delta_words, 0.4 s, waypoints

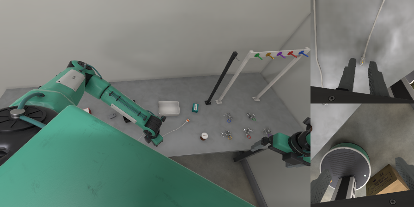R 433 532 129, 0 100 1, 87 1 -49, 110. L -14 771 270, 0 100 -1, 67 -1 -75, 22. Head 29 55. Camera 800, 0 82 57, 100 0 0

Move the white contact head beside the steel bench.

R right 0 L left 1 down 22 near 2
